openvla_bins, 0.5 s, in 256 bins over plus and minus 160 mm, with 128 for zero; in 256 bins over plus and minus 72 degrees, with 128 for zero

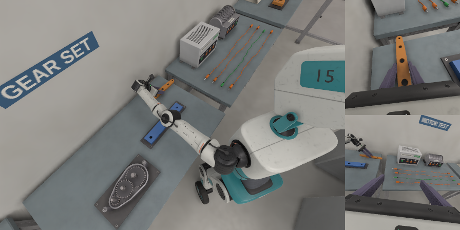R 589 -240 775, -53 -30 79, 73 -63 26, 128. L -91 -180 1144, 43 -4 90, 75 57 -33, 40. Base. Camera 922, -1 -50 -87

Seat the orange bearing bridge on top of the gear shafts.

128 128 128 128 128 128 255 125 119 107 128 126 125 0 128 128 128
